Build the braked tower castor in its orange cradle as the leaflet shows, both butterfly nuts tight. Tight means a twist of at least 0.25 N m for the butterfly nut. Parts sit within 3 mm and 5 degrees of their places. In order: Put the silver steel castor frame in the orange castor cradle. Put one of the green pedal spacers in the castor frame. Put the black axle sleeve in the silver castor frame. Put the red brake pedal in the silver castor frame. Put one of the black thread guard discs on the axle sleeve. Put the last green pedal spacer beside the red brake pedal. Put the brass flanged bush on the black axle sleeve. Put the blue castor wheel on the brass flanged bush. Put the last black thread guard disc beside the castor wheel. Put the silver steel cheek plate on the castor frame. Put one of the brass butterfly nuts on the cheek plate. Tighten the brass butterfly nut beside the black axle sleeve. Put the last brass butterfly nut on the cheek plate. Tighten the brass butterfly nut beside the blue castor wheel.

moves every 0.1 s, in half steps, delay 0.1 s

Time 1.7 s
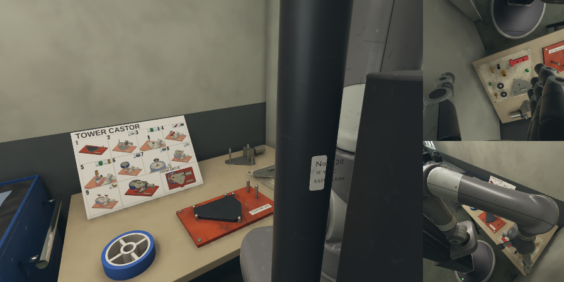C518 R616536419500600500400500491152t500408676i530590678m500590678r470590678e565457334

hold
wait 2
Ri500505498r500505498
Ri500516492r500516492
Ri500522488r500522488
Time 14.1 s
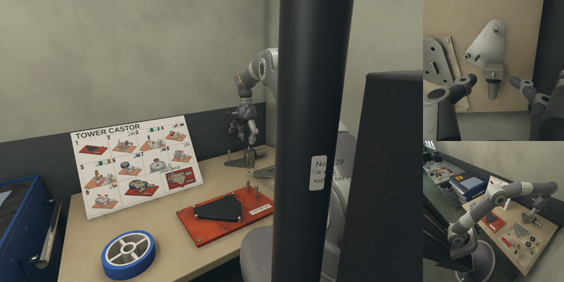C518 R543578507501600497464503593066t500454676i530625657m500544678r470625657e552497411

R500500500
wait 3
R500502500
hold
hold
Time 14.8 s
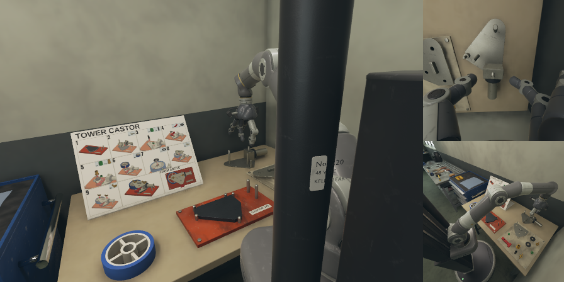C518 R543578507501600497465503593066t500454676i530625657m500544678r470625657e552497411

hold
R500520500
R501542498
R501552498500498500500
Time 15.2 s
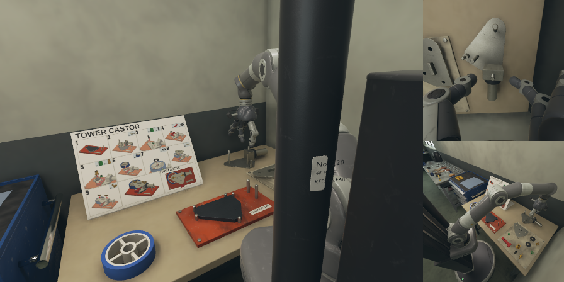C518 R543583507501600497464503593066t500454676i530625657m500544678r470625657e552497412

R503548499
R501542498
R500538500
R500530500
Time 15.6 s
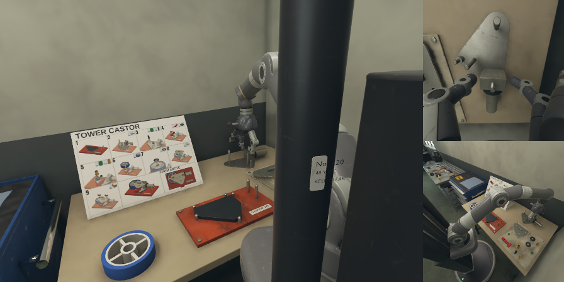C518 R543592507501600497464503593066t500454676i530625657m500544678r470625657e553499413

R500520500
R500510500
hold
hold
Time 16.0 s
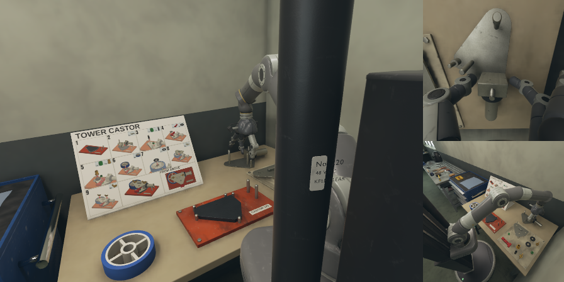C518 R543595507501600498464503593066t500454676i530625657m500544678r470625657e553500414

hold
Rt500508500m500492500
Rt500512500m500488500
Rt500512500m500488500
Rt500503499m500496499
Rt500509498i500497503m500485496r500497503
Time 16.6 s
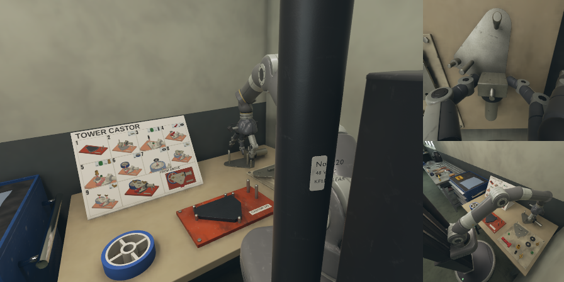C518 R543595506501600498464503593052t500461676i530625657m500536678r470625657e553500413

Rt500518495i500493506m500472491r500493506
Rt500523493i500492506m500466488r500492506
Ri500492506r500492506
Rt500525493i500492506m500465488r500492506
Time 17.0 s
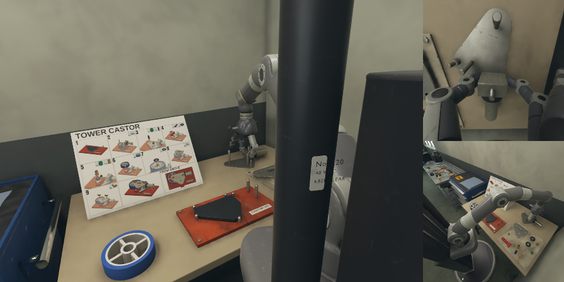C518 R543596507501600498464503593049t500462675i530617663m500535678r470617663e553500413

Ri500492505r500492505
Ri500492505r500492505
Ri500492505r500492505
Ri500492505r500492505
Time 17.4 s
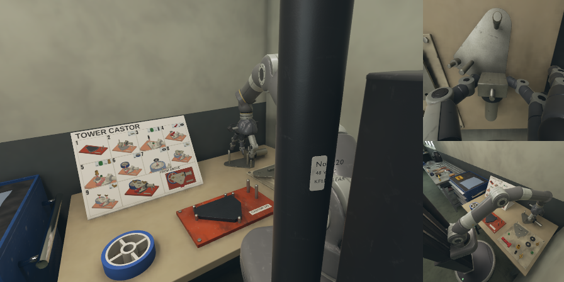C518 R543596507501600498464502593049t500462675i530608669m500535678r470608669e553500413

R500496500i500492505r500492505
R500490500i500492504r500492504
R500480500
R500466500
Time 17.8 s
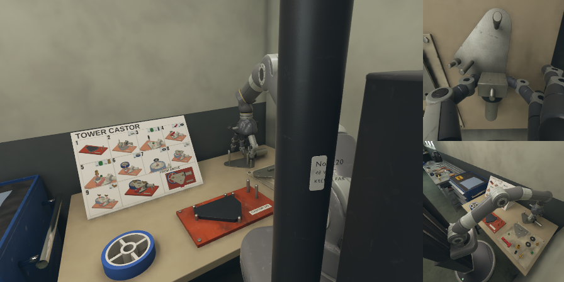C518 R543595507501600498464503593049t500462675i530599675m500535678r470599675e553500413

R499442497t500523493i500497501m500464487r500497501
R500410496
R492400473
R479412434500498500500
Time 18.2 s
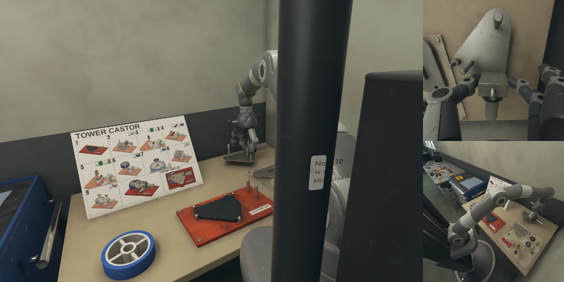C518 R543582506501600498464502593049t500463675i530595676m500535678r470595676e553493409

R470440401498496499500
R464466387498496499500
R463488381498496499500
R463492377498496499500
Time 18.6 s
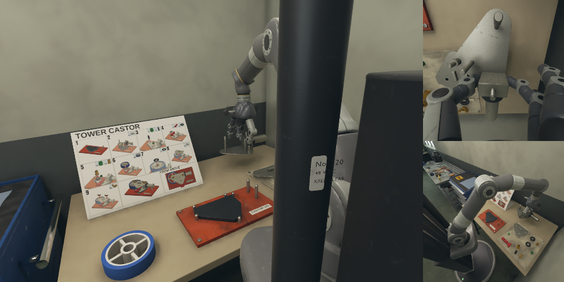C518 R536573485501600499461502592049t500463675i530595676m500535678r470595676e551475389

R462490374497496501500
R462490374497494501500
R460490373
R460490373496496498500
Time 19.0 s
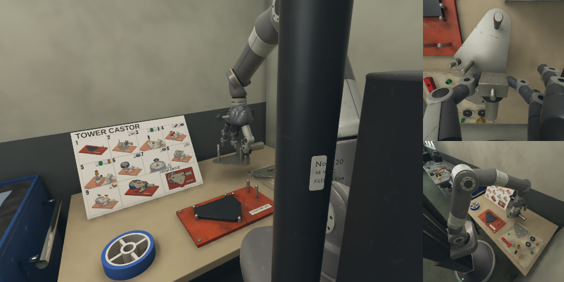C518 R528572457501600499458501591049t500463675i530595676m500535678r470595676e552464367

R461490376496496498500
R463490377497496501500
R464490380497496501500
R466492388496496500500
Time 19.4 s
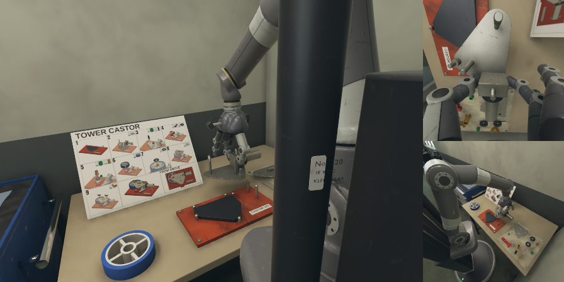C518 R519572429501600499455501589049t500463675i530595676m500535678r470595676e556458347

R470504408496496500500
R478524436
R487536461498498499500
R494536485
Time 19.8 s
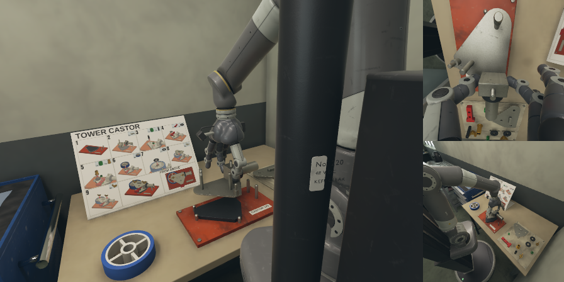C518 R514576411501600499453502588049t500463675i530595676m500535678r470595676e557457340

R497524496
R500508500
hold
hold
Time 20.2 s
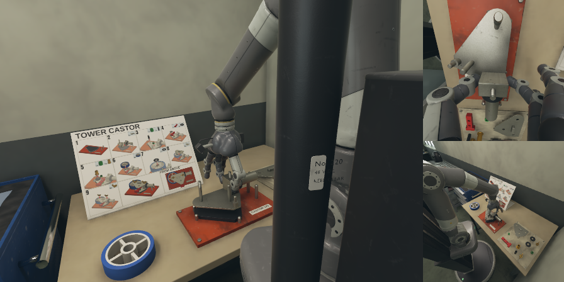C518 R513582410502600498453502588049t500463675i530595676m500535678r470595676e556458342

hold
R503496499499500502500
R505502498500498504500
R504510497
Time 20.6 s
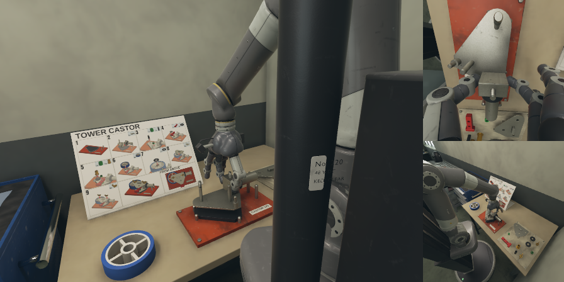C518 R513582410500600498452501588049t500463675i530595676m500535678r470595676e556458342

R503514499
R500514500
R500512500
R501510498
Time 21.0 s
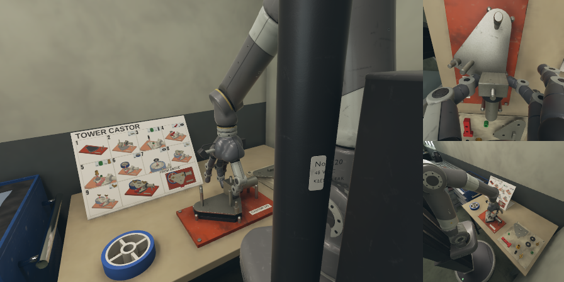C518 R514587410499600498452501588049t500463675i530595676m500535678r470595676e555458345

R501506498
R500504500
R500502500
R501502498
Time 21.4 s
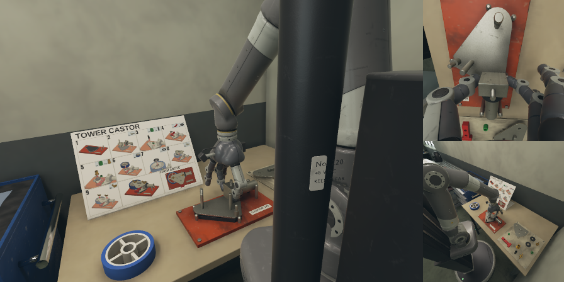C518 R513589410499600498452501588049t500463675i530595676m500535678r470595676e555458346

R501502498
R501502498
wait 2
R501508498t500512497m500481495
Rt500499500m500499500
R501504498500500500500t500498500m500501500
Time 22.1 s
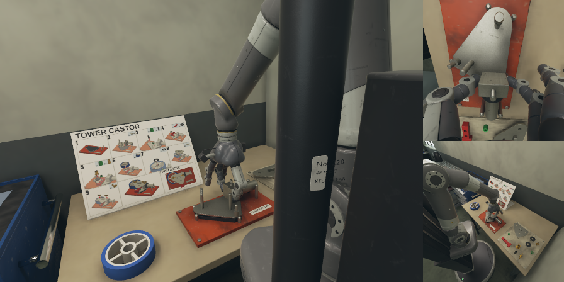C518 R514590410499600498452501588051t500463675i530595676m500537678r470595676e555458346

Rt500497500m500502500
R500498500t500496500m500503500
R500490500t500493500i500509496m500506500r500509496
R500470500i500517491m500506500r500517491
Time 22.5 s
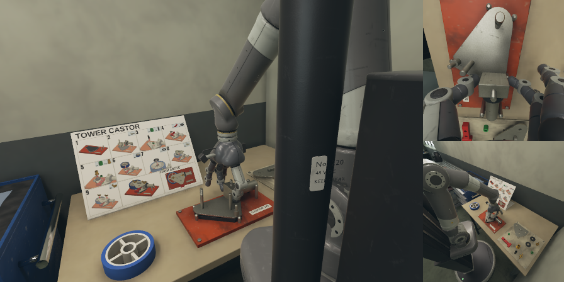C518 R514589410499600498452501588058t500458675i530596675m500540678r470596675e555458346

R504452502500506500500i500517490m500504500r500517490
R520442509500530500500t500498501i500516489r500516489
R539446517500556500500i500515489r500515489
R556472526500566500500
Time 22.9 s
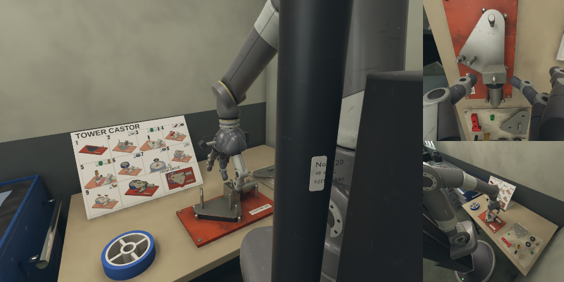C518 R518578412499600499473500596066t500454676i530617663m500544678r470617663e559457338

R569498533500568500500t500504500i500507494m500496500r500507494
R575510534499570497500t500512500m500488500
R576512535499568497500t500512500m500488500
R575512534501568498500t500512500m500488500
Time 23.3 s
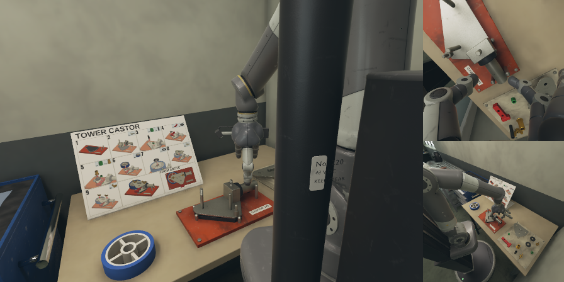C518 R534578419499600499526501597050t500462676i530624657m500536678r470624657e560457340

R575512534501568498500t500508500
R575512534501568498500t500506499i500498502m500491498r500498502
R575512534501566498500t500503500i500501500m500497500r500501500
R575510534501566498500t500505499i500500501m500494499r500500501
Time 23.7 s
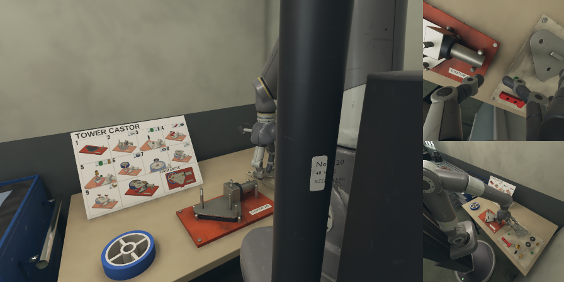C518 R551581427499600500571501570033t500470676i530624658m500526677r470624658e560458345

R573512533501566498500t500513497i500495504m500483495r500495504
R562516529501560498500t500502500i500499500m500497500r500499500
R549520523501550498500t500509497i500499501m500487496r500499501
R529524514501532498500t500497501i500508493m500508503r500508493
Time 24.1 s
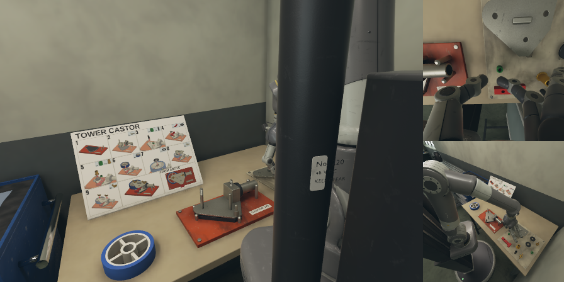C518 R564585433500600500595501531018t500476675i530618663m500518676r470618663e561459353

R513526505501518498500t500497501
R503518499i500504496r500504496
R500506500
hold
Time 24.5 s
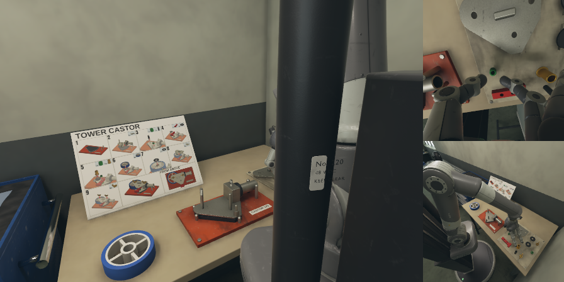C518 R566589434500600500597500523026t500474675i530624657m500524678r470624657e561460356

hold
R498516499500500500500
R498532499
R499538502
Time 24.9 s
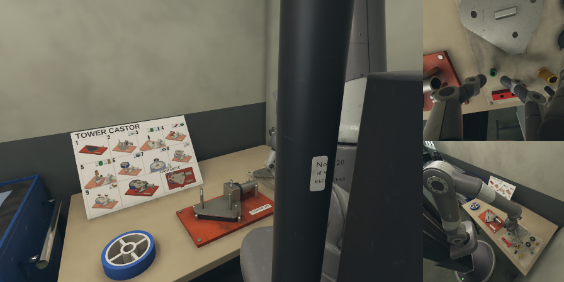C518 R566592434500600500597500523027t500474675i530625657m500524678r470625657e561460358

R500532500
R501524498
R500518500
R500510500
